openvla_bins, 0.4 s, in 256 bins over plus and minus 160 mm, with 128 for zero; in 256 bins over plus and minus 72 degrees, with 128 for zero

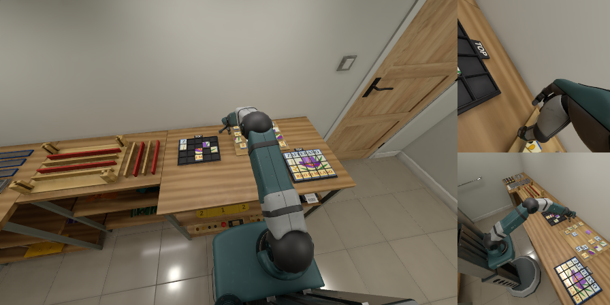R -9 -155 1069, 11 50 86, -39 -77 50, 34, tips 15 13 124, 15 81 125, 7 43 74. Base. Head -8 51. Camera 796, 0 -63 -78

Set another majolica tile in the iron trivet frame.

210 105 154 129 138 118 91 128 128 128 128 128 128 128 128 128 128 128 128 128 128
